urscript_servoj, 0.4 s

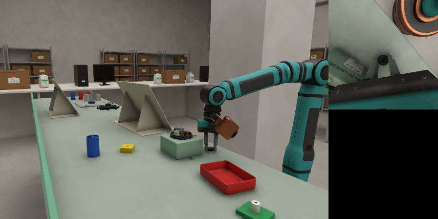R joints 4 -12 116 0 76 -69, 524 -35 914, 0 0 -100, -90 43 0, 26. Camera 1079 773 1248, -38 -91 -17, -92 39 0
servoj([0.0757, -0.2093, 2.0300, 0.0010, 1.3205, -1.2020])
rq_move(194)

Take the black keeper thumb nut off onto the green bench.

servoj([0.0751, -0.2087, 2.0315, 0.0011, 1.3192, -1.1929])
rq_move(152)
